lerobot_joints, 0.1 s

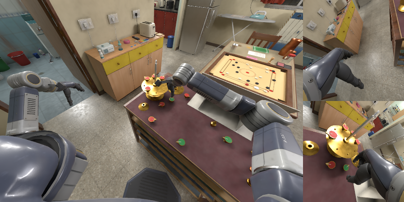R joints 16 80 -79 82 48 -76 41, 583 -3 994, 6 -12 -99, 92 38 1, 33, tips 15 14 124, 15 80 126, 6 44 74, -10 41 66, -21 39 60. L joints 88 60 -52 84 63 -83 -18, 430 557 984, 0 0 -100, -100 -9 0, 96, tips 15 12 123, 21 -106 124, 4 -106 125, -13 -107 122, -28 -104 102. Torso joints 582. Base. Head 12 49. Camera 110 18 1440, 63 13 -76, 21 -98 0
{"right_j1.pos": 16.3, "right_j2.pos": 80.2, "right_j3.pos": -78.8, "right_j4.pos": 82.5, "right_j5.pos": 48.3, "right_j6.pos": -75.7, "right_j7.pos": 40.5, "right_grip.pos": 34, "right_thumb_x.pos": 15.0, "right_thumb_y.pos": 13.9, "right_thumb_z.pos": 124.4, "right_index_x.pos": 14.8, "right_index_y.pos": 79.6, "right_index_z.pos": 125.6, "right_middle_x.pos": 6.4, "right_middle_y.pos": 43.6, "right_middle_z.pos": 74.0, "right_ring_x.pos": -9.7, "right_ring_y.pos": 40.6, "right_ring_z.pos": 66.2, "right_little_x.pos": -21.1, "right_little_y.pos": 38.8, "right_little_z.pos": 59.6, "left_j1.pos": 88.3, "left_j2.pos": 59.6, "left_j3.pos": -52.2, "left_j4.pos": 83.6, "left_j5.pos": 63.0, "left_j6.pos": -82.8, "left_j7.pos": -18.2, "left_grip.pos": 100, "left_thumb_x.pos": 15.1, "left_thumb_y.pos": 12.0, "left_thumb_z.pos": 123.1, "left_index_x.pos": 21.1, "left_index_y.pos": -105.7, "left_index_z.pos": 124.2, "left_middle_x.pos": 4.0, "left_middle_y.pos": -106.2, "left_middle_z.pos": 125.3, "left_ring_x.pos": -12.5, "left_ring_y.pos": -106.9, "left_ring_z.pos": 121.5, "left_little_x.pos": -28.1, "left_little_y.pos": -104.4, "left_little_z.pos": 102.2, "t1.pos": 582.0, "forward.pos": 0.0, "left.pos": 0.0, "turn_left.pos": 0.0, "pan.pos": 12.1, "tilt.pos": 49.4}

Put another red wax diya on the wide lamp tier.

{"right_j1.pos": 26.3, "right_j2.pos": 78.8, "right_j3.pos": -79.3, "right_j4.pos": 90.2, "right_j5.pos": 49.8, "right_j6.pos": -75.5, "right_j7.pos": 37.7, "right_grip.pos": 34, "right_thumb_x.pos": 15.3, "right_thumb_y.pos": 14.1, "right_thumb_z.pos": 124.4, "right_index_x.pos": 14.7, "right_index_y.pos": 79.5, "right_index_z.pos": 125.7, "right_middle_x.pos": 6.4, "right_middle_y.pos": 43.6, "right_middle_z.pos": 74.1, "right_ring_x.pos": -9.8, "right_ring_y.pos": 40.6, "right_ring_z.pos": 66.2, "right_little_x.pos": -20.8, "right_little_y.pos": 38.8, "right_little_z.pos": 59.7, "left_j1.pos": 88.4, "left_j2.pos": 59.5, "left_j3.pos": -52.3, "left_j4.pos": 83.7, "left_j5.pos": 62.9, "left_j6.pos": -82.7, "left_j7.pos": -18.2, "left_grip.pos": 100, "left_thumb_x.pos": 15.1, "left_thumb_y.pos": 12.0, "left_thumb_z.pos": 123.1, "left_index_x.pos": 21.1, "left_index_y.pos": -105.7, "left_index_z.pos": 124.2, "left_middle_x.pos": 4.0, "left_middle_y.pos": -106.2, "left_middle_z.pos": 125.3, "left_ring_x.pos": -12.5, "left_ring_y.pos": -106.9, "left_ring_z.pos": 121.5, "left_little_x.pos": -28.1, "left_little_y.pos": -104.4, "left_little_z.pos": 102.2, "t1.pos": 582.6, "forward.pos": -0.1, "left.pos": -0.1, "turn_left.pos": 0.0, "pan.pos": 12.1, "tilt.pos": 49.4}
